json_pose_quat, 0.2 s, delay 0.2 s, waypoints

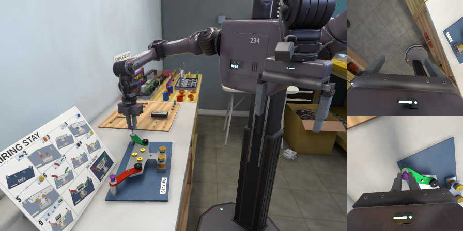R 418 -408 967, 0 0 -100, -45 89 0, 17. L 460 302 1248, 0 0 -100, 0 -100 0, 110. Base. Camera 935 471 1441, -62 -69 -39, -74 67 -2
{"right": {"position": [0.418, -0.408, 0.967], "rotation": [0.002, 0.231, -0.973, -0.001], "gripper": 0.017}, "left": {"position": [0.460, 0.302, 1.248], "rotation": [0.000, 1.000, 0.000, -0.001], "gripper": 0.110}, "base": [0.000, 0.000, 0.000]}

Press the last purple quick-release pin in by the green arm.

{"right": {"position": [0.418, -0.407, 0.956], "rotation": [0.000, 0.226, -0.974, 0.000], "gripper": 0.000}, "left": {"position": [0.461, 0.303, 1.248], "rotation": [0.001, 1.000, 0.000, 0.000]}}
